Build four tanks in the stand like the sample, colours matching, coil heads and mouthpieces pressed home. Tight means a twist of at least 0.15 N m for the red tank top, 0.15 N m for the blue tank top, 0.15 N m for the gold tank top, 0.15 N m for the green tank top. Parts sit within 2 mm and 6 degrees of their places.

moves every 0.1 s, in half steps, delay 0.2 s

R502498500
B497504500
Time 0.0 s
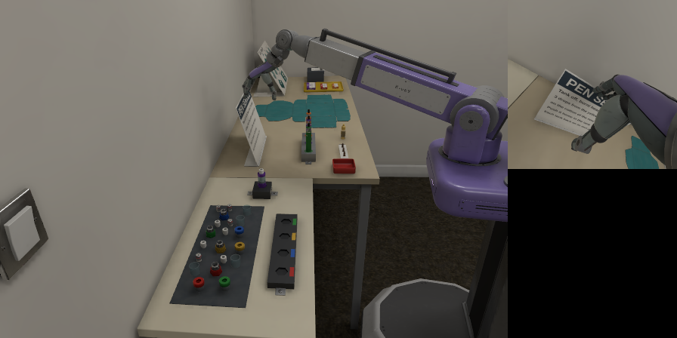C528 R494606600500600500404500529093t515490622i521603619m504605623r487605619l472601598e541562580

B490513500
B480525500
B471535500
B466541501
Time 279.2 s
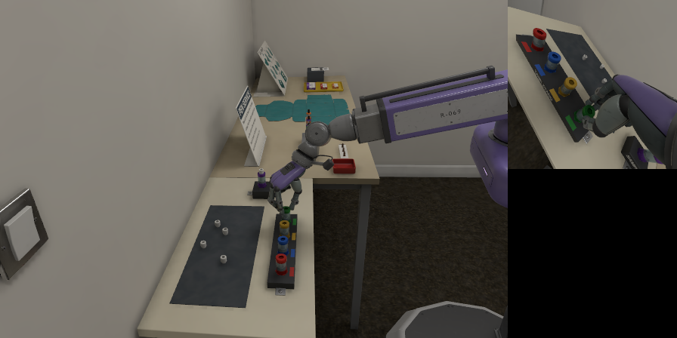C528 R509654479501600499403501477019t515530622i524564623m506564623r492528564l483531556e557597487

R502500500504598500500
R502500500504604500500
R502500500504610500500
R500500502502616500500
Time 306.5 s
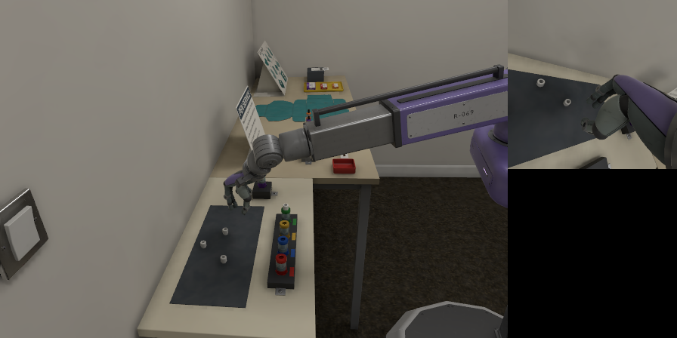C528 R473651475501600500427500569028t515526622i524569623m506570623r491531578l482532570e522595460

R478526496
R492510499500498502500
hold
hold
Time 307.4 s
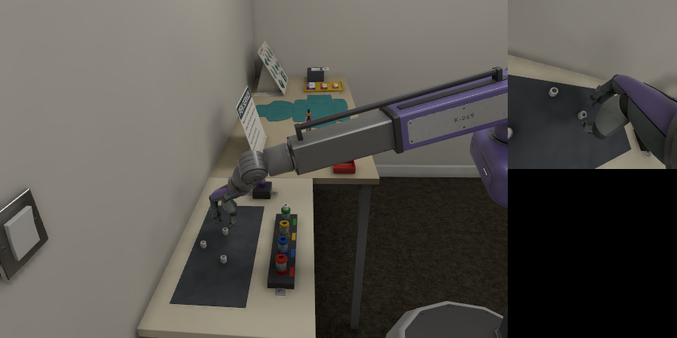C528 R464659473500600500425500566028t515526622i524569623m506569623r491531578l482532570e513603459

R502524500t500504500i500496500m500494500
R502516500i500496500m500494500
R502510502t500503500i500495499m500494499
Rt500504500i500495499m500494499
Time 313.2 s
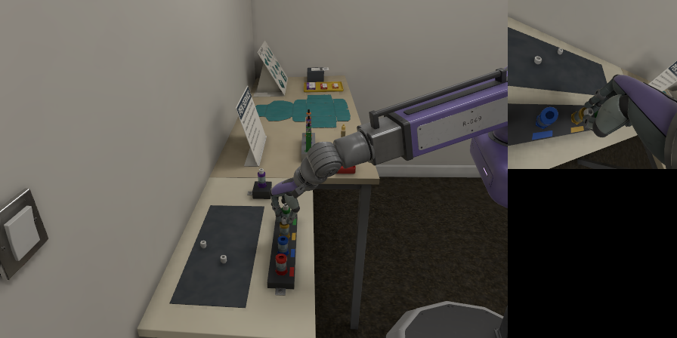C528 R506650462500600500425500566012t514532621i524558622m507559623r492529564l483531556e554595450

R502484502t501498500i500505500m500504500l500501510
R500478504t500501500l500501507
R495478508r500501503l500501506
R488484515t500501500r500501503
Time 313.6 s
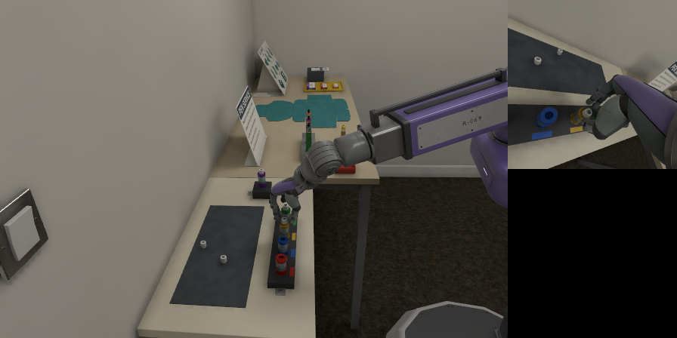C528 R507649462500600500425500566027t515526622i524568623m507568623r492530574l482531565e554593450

R486490521
R486496519l500501502
R490500515
R495504509
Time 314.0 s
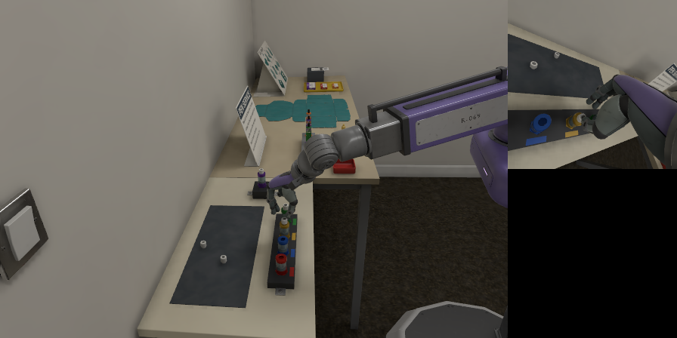C528 R504646465500600500425500566026t515527622i524568623m507568623r492531578l482532569e552591453

R499506506
R502508502
R502508500
R502508500
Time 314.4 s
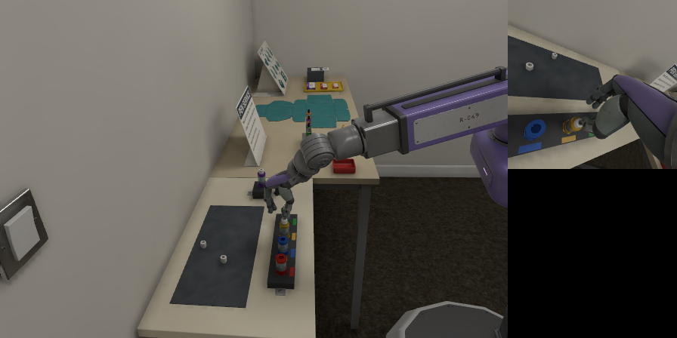C528 R503647466500600500425500566026t515527622i524568623m507568623r492531578l482532570e551592454

R502512502
R502514502
R500518502t500497502
R500520502
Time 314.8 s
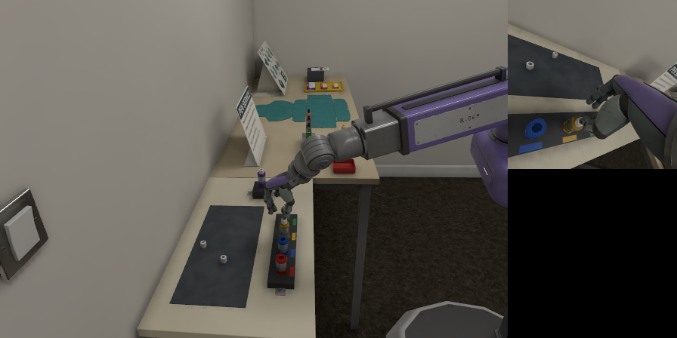C528 R503648466500600500425500566024t515529621i524568623m507568623r492531578l482532570e551593454

R500522502t500495503
R500522504
R498520504t500494504
R498512504t500493504
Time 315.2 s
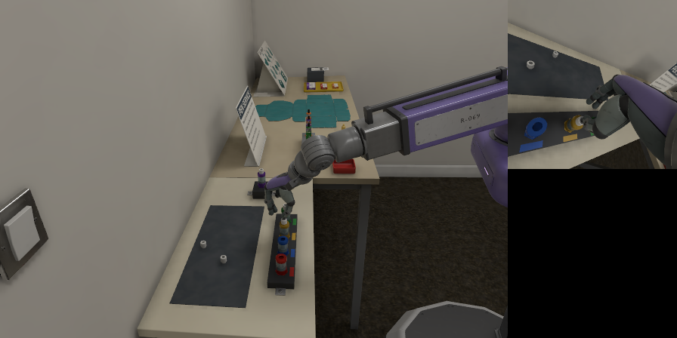C528 R503648466500600499425501566023t515530620i524568623m507568623r492531578l482532570e551593454

R498504502t500492504
R500494502
R500488502t500493502
hold
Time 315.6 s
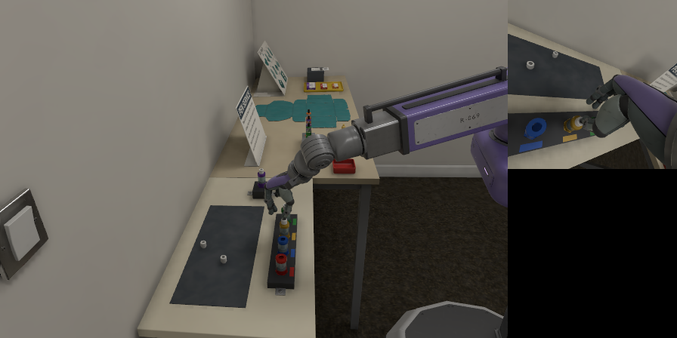C528 R503648466500600499425501566024t515529622i524568623m507568623r492531578l482532570e551593454

R502492500t500501499
Rt500504498
R502498502
hold
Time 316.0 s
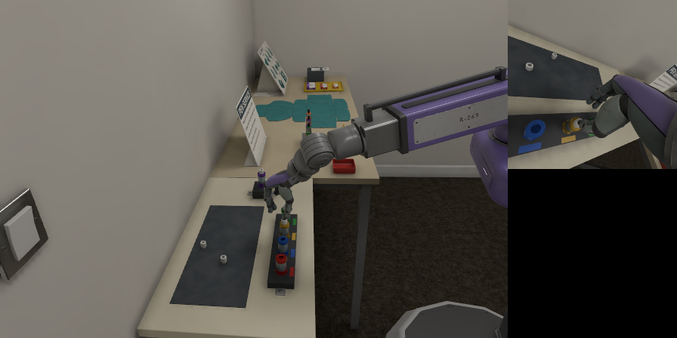C528 R503646466500600500425500566029t515524624i524568623m507568623r492531578l482532570e551591454

hold
R492498501t500499500i500501500m500501500
R480498498
R458498495i500501500
R437498491
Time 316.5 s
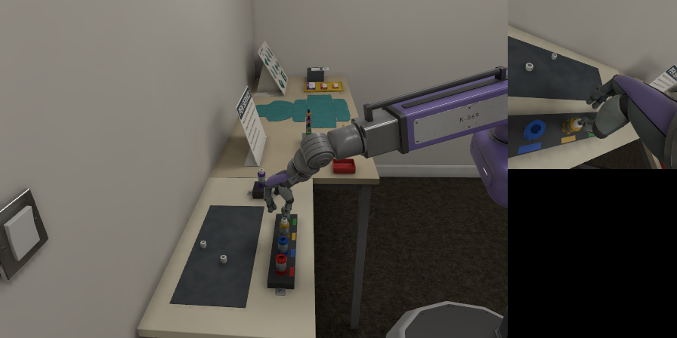C528 R503646466500600500425500566027t515526622i524568623m507568623r492531578l482532570e550591454

R413498488
R399498487
R391498486
R391500486
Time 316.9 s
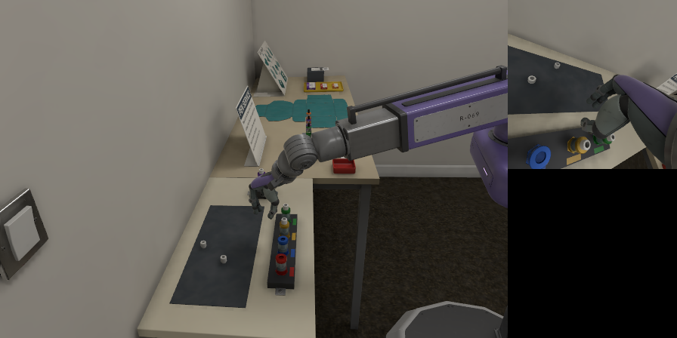C528 R488646464500600500425500566028t515526622i524569623m507569623r492531578l482532570e533592451

R391508486
R393520486
R405538487
R423552489
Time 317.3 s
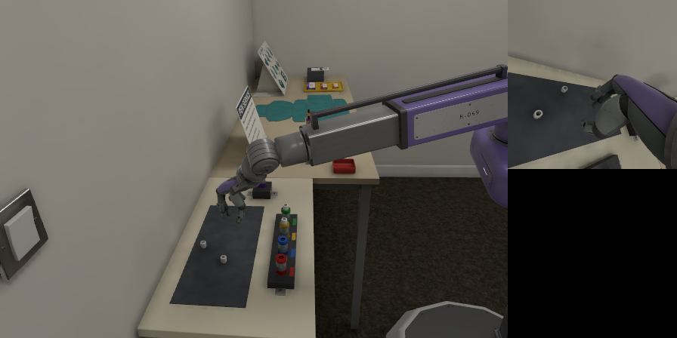C528 R466647461501600500425500566028t515526622i524569623m507569623r492531578l482532570e511594448

R446550494
R466534496
R486516498
hold
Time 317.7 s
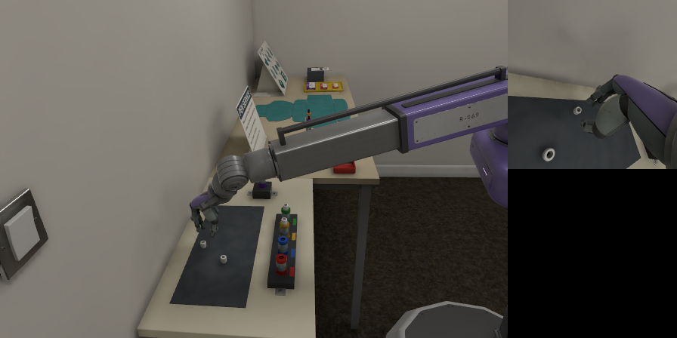C528 R451657459501600500425500566028t515526622i524569623m507569623r492531578l482532570e498602447

hold
hold
hold
R502510502500502500500t500504500i500496500m500497500
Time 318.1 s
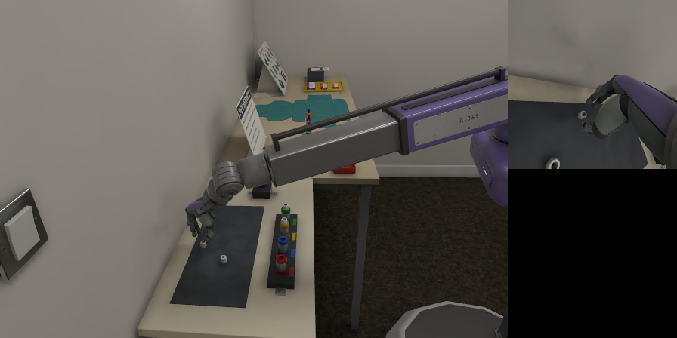C528 R450658459500600500425500566028t515526622i524569623m507569623r492531578l482532570e498603447

R502520502t500506500i500495500m500495500
R502526502i500495500
R502522502t500505500i500495500m500495500
R502518502t500505500i500495499m500495500
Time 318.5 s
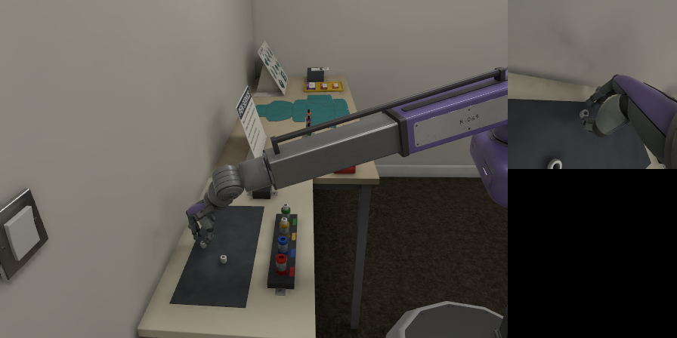C528 R450662459500600500426500567019t515530622i524565623m507565623r492531578l482532570e498606447

R502512502t500505500i500495499m500495500
Rt500504500m500495500
Rt500499500i500503501m500497500
Rt500507497i499500500m499497498r500500499
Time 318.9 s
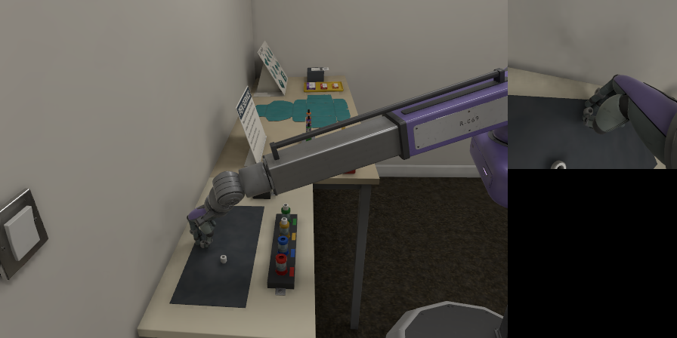C528 R450665459500600500426500567010t515534623i524560622m507560623r492531578l482532570e498609447

Rt501514494i499496499m499495497r500499496l501499497
Rt501511496i499497499m499496498l502499496
Rt500507497r500499496
Rt500508497i499496499m500495498r500499496l502499496
